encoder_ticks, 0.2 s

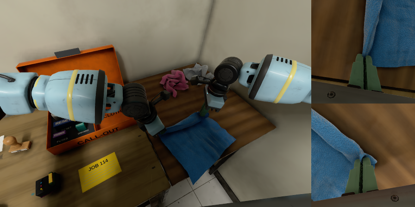R joints 108 47 -93 95 90 -76 -28, 529 -240 841, -2 15 -99, 97 -26 -6, 2. L joints 118 15 -108 100 85 -49 16, 462 -56 842, 7 -39 -92, -94 -33 7, 2. Torso joints 403. Base. Head -6 49. Camera 193 -8 1305, 66 -7 -75, -10 -100 0
3280,2587,992,3127,3073,1185,1728,2,3387,2222,815,3186,3013,1492,2234,2,403,0,0,2048,1983,2602

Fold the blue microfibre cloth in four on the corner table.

3281,2555,996,3086,3060,1186,1719,3,3384,2227,819,3154,3025,1486,2192,3,403,0,0,2048,1983,2602
